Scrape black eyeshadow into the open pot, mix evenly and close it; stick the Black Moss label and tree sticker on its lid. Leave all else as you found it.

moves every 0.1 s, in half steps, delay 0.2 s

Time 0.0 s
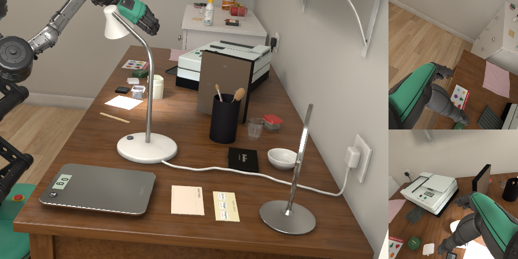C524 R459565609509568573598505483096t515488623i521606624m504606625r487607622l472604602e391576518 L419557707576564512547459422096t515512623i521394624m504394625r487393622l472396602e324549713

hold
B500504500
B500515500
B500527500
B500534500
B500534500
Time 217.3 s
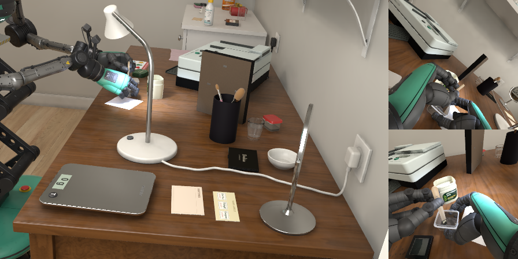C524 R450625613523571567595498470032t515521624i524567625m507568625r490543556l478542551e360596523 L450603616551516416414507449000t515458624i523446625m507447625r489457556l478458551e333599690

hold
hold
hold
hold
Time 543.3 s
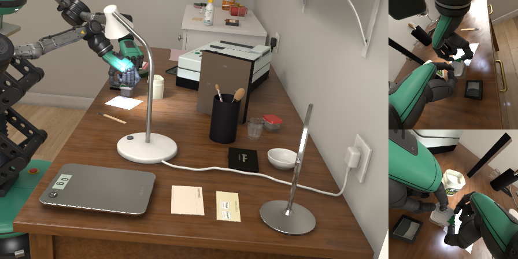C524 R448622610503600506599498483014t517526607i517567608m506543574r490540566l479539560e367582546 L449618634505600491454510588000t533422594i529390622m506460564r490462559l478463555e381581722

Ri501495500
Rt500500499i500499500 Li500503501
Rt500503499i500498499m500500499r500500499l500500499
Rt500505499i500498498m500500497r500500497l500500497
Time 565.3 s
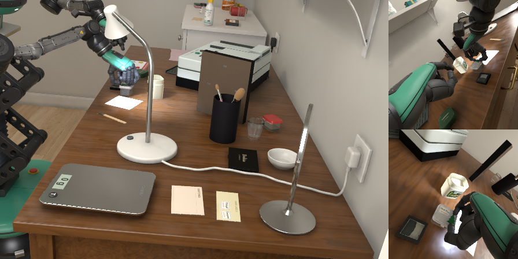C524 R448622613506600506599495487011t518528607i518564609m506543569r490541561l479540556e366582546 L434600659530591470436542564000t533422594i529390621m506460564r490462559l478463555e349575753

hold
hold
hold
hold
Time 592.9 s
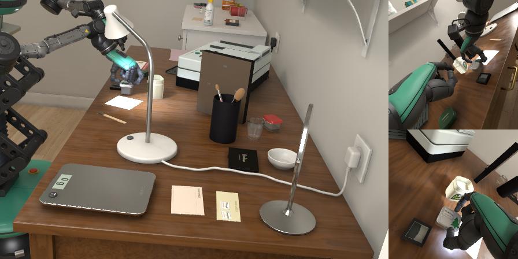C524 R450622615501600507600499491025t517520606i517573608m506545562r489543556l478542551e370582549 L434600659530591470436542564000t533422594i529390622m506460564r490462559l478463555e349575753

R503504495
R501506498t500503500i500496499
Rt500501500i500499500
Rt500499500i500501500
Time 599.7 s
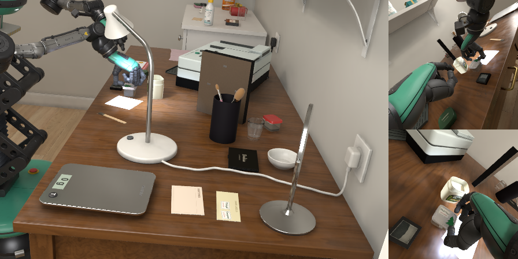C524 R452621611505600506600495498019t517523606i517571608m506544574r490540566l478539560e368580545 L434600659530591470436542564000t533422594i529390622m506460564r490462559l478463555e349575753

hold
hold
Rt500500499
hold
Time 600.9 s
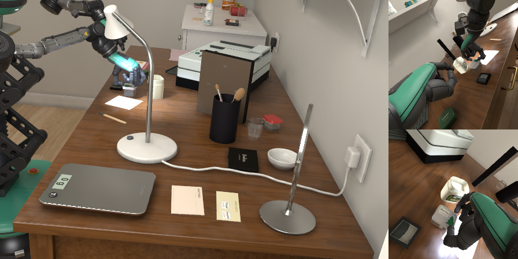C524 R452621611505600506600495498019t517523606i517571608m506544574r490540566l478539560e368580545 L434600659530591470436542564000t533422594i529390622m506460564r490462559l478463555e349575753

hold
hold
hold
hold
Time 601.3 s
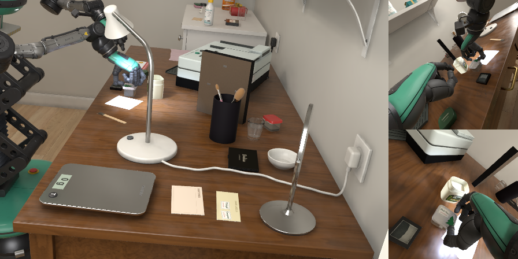C524 R452621611505600506600495498019t517523606i517571608m506544574r490540566l478539560e368580545 L434600659530591470436542564000t533422594i529390622m506460564r490462559l478463555e349575753

hold
hold
hold
hold
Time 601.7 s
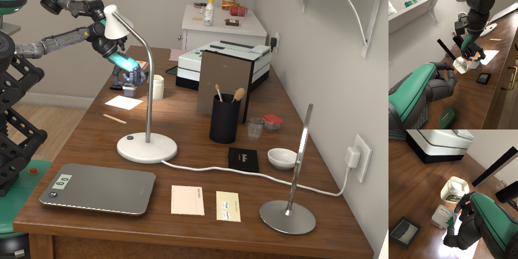C524 R452621611505600506600495498019t517523606i517571608m506544574r490540566l478539560e368580545 L434600659530591470436542564000t533422594i529390622m506460564r490462559l478463555e349575753

hold
hold
hold
hold
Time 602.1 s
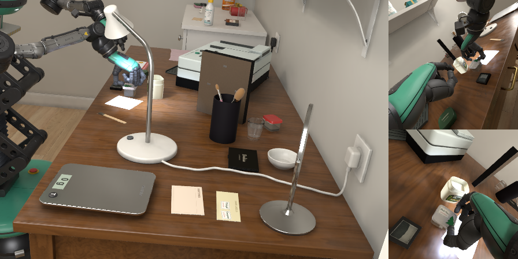C524 R452621611505600506600495498019t517523606i517571608m506544574r490540566l478539560e368580545 L434600659530591470436542564000t533422594i529390622m506460564r490462559l478463555e349575753

hold
hold
hold
hold
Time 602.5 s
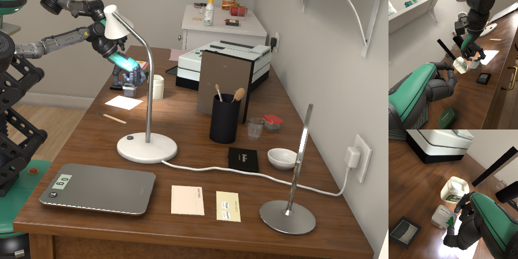C524 R452621611505600506600495498019t517523606i517571608m506544574r490540566l478539560e368580545 L434600659530591470436542564000t533422594i529390622m506460564r490462559l478463555e349575753

hold
hold
hold
hold
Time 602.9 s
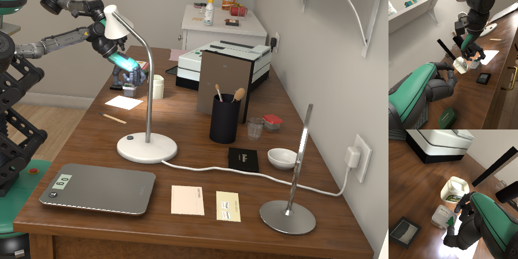C524 R452621611505600506600495498019t517523606i517571608m506544574r490540566l478539560e368580545 L434600659530591470436542564000t533422594i529390622m506460564r490462559l478463555e349575753

hold
hold
hold
hold
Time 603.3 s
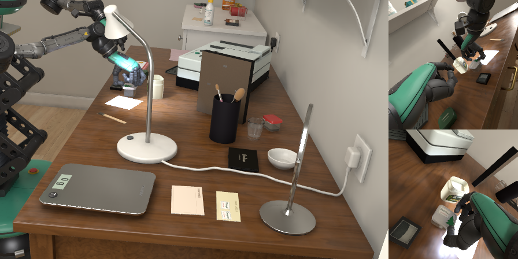C524 R452621611505600506600495498019t517523606i517571608m506544574r490540566l478539560e368580545 L434600659530591470436542564000t533422594i529390622m506460564r490462559l478463555e349575753

hold
hold
hold
hold
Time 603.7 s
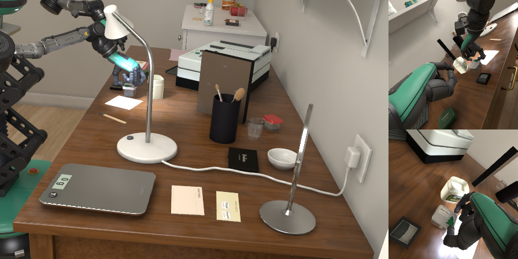C524 R452621611505600506600495498019t517523606i517571608m506544574r490540566l478539560e368580545 L434600659530591470436542564000t533422594i529390622m506460564r490462559l478463555e349575753

hold
R497498501
R497496501
R496496500
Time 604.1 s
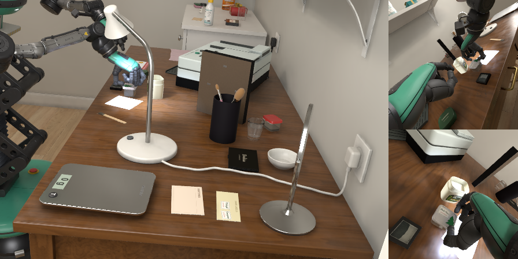C524 R452621611505600506600495498019t517523606i517571608m506544574r490540566l478539560e368580545 L434600659530591470436542564000t533422594i529390622m506460564r490462559l478463555e349575753

R496494500
R496486500
R495474497t499497500i499503500
R485466487t498492502i498508501e496482479
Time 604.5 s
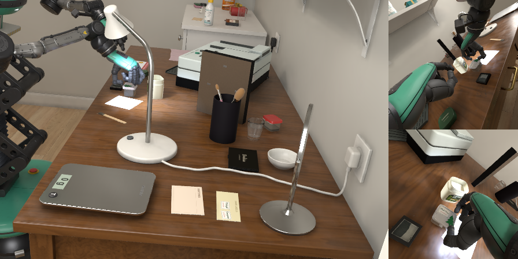C524 R451621611505600506600495498019t517523606i517571608m506544574r490540566l478539560e368580544 L434600659530591470436542564000t533422594i529390622m506460564r490462559l478463555e349575753

R474462473t497487509i498513509e486476464
R461458459t499486515i499516517e474470453
R453460452500498500500t499484515i500513514
R458466457501494494500t502490509
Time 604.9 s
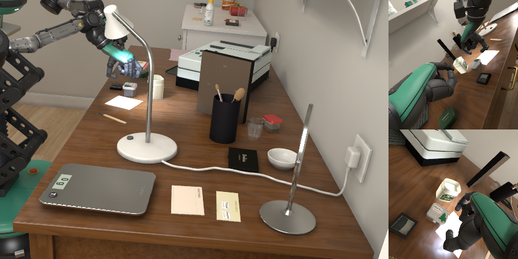C524 R448614608505600506600495498031t516516610i515579611m506544574r490540566l478539560e366577540 L434600659530591470436542564000t533422594i529390622m506460564r490462559l478463555e349575753

R467474465502488485500t501495503i500504502
R473482471502484480500t500498501
R476484477501482478500t500498500
R478486478502480476500t499499500
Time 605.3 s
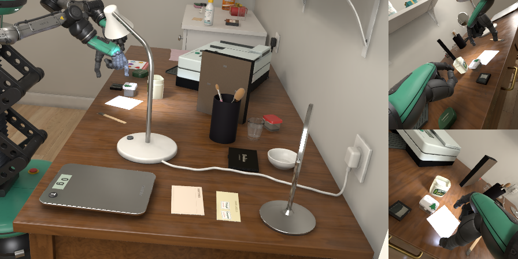C524 R439606598513599508599487504053t516501624i515594626m506544574r490540566l478539560e357569528 L434600659530591470436542564000t533422594i529390622m506460564r490462559l478463555e349575753

R478486478505480475500
R478486478505480475500
R479486481503482479500
R485492489501488487500
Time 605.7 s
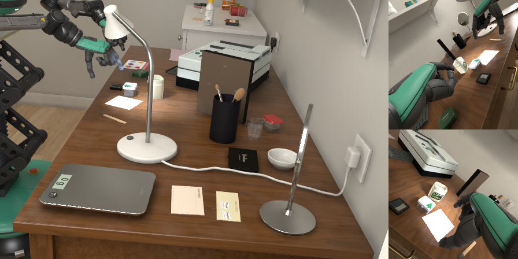C524 R435602593529595513593469517055t515499625i515594626m506544574r490540566l478539560e345555518 L434600659530591470436542564000t533422594i529390622m506460564r490462559l478463555e349575753

hold
hold
hold
hold
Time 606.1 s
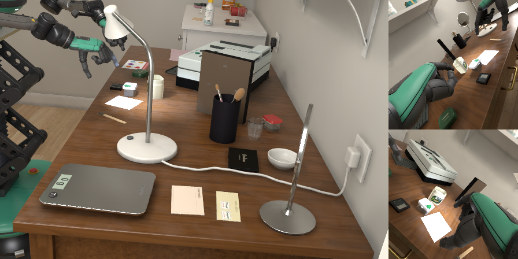C524 R432601592536592516589461524055t515499625i515594626m506544574r490540566l478539560e341544514 L434600659530591470436542564000t533422594i529390622m506460564r490462559l478463555e349575753

hold
hold
hold
Lt500507508i499500500m500501504r500500501
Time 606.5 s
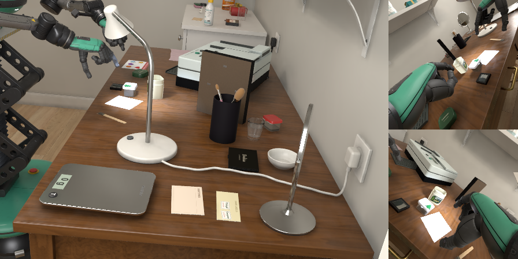C524 R433601592536592516589461524055t515499625i515594626m506544574r490540566l478539560e341544515 L434600659530591470436542564000t533422594i529390622m506460564r490462559l478463555e349575753

Lt497528523i496502501m500499523r500504511l501502504
Lt490562531i494503502m499473552r499493542l501502526
Lt487575521i494503502m498441554r496455561l498479550
Lt486561506m499443534r499435548l493439544
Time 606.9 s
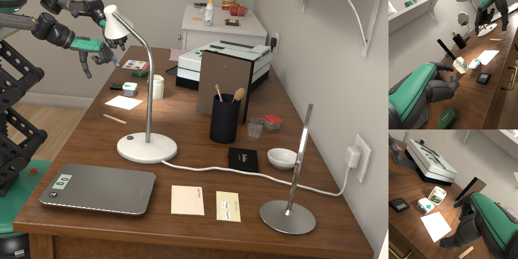C524 R433601591536592516589461524055t515499625i515594626m506544574r490540566l478539560e341544515 L434600659530591470436542564000t531438611i526391622m506462580r490466566l479465558e349575753

Lt491535497i498502501m500463509r498440519l493433520
Lt495515496m500482500l498458498
Lr500487498l499484494
Ll500494497
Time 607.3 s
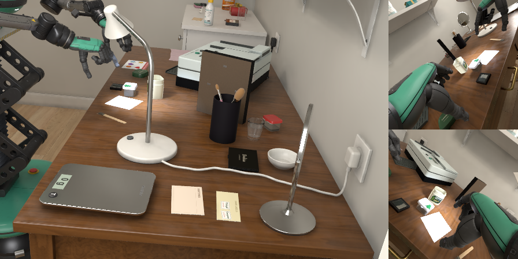C524 R433601592536592516589461524055t515499625i515594626m506544574r490540566l478539560e341544515 L434600659530591470436542564096t516509624i521394624m504401626r488401623l472405607e349575753

hold
Lm500499500l500498499
hold
hold
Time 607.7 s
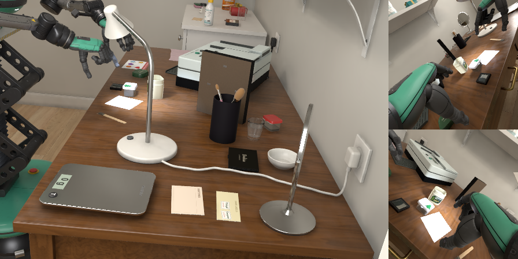C524 R433601592536592516589461524055t515499625i515594626m506544574r490540566l478539560e341544515 L434600659530591470436542564096t515512623i521394624m504394625r488393622l472396603e349575753

hold
hold
hold
hold
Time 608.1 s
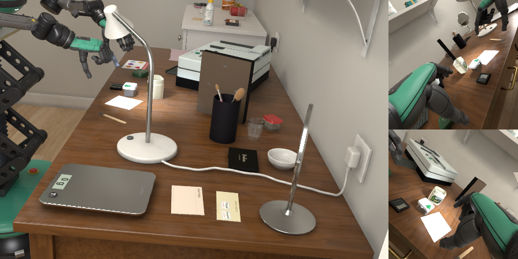C524 R433601592536592516589461524055t515499625i515594626m506544574r490540566l478539560e341544515 L434600659530591470436542564096t515512623i521394624m504394625r488393622l472396602e349575753

hold
hold
hold
hold
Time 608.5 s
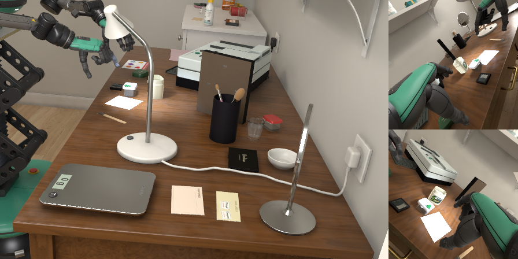C524 R433601592536592516589461524055t515499625i515594626m506544574r490540566l478539560e341544515 L434600659530591470436542564096t515512623i521394624m504394625r488393622l472396602e349575753

hold
hold
hold
hold
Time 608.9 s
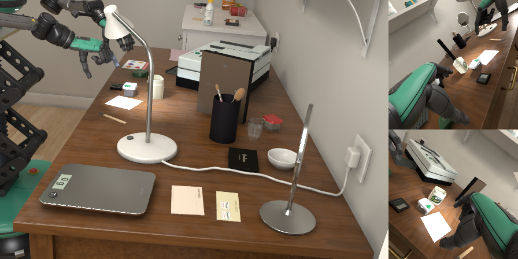C524 R433601592536592516589461524055t515499625i515594626m506544574r490540566l478539560e341544515 L434600659530591470436542564096t515512623i521394624m504394625r488393622l472396602e349575753

hold
hold
hold
hold
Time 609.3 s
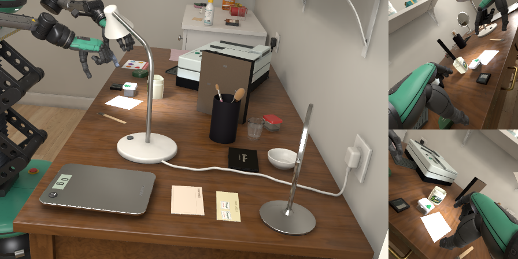C524 R433601592536592516589461524055t515499625i515594626m506544574r490540566l478539560e341544515 L434600659530591470436542564096t515512623i521394624m504394625r488393622l472396602e349575753

hold
hold
hold
hold
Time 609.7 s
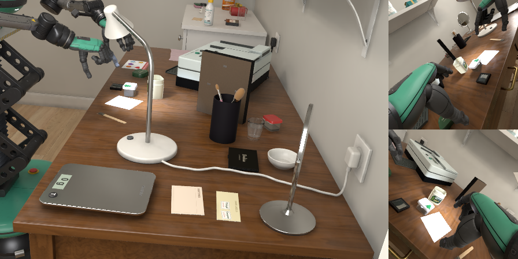C524 R433601592536592516589461524055t515499625i515594626m506544574r490540566l478539560e341544515 L434600659530591470436542564096t515512623i521394624m504394625r488393622l472396602e349575753

hold
hold
hold
hold
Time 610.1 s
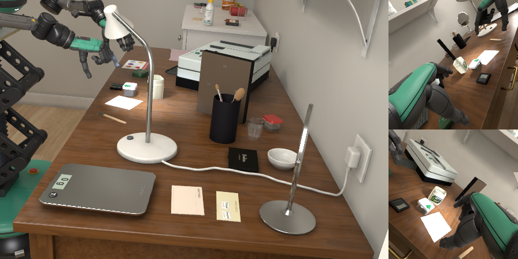C524 R433601592536592516589461524055t515499625i515594626m506544574r490540566l478539560e341544515 L434600659530591470436542564096t515512623i521394624m504394625r488393622l472396602e349575753

hold
hold
hold
hold
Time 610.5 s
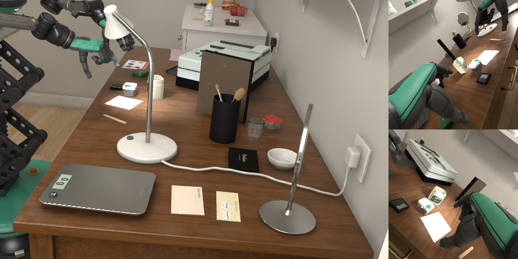C524 R433601592536592516589461524055t515499625i515594626m506544574r490540566l478539560e341544515 L434600659530591470436542564096t515512623i521394624m504394625r488393622l472396602e349575753

hold
hold
hold
hold
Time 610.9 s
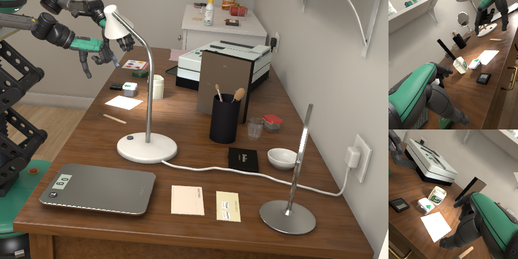C524 R433601592536592516589461524055t515499625i515594626m506544574r490540566l478539560e341544515 L434600659530591470436542564096t515512623i521394624m504394625r488393622l472396602e349575753

hold
hold
hold
hold
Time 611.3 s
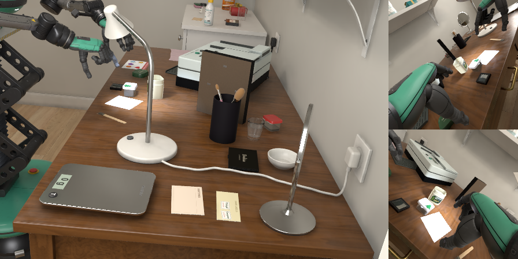C524 R433601592536592516589461524055t515499625i515594626m506544574r490540566l478539560e341544515 L434600659530591470436542564096t515512623i521394624m504394625r488393622l472396602e349575753

done
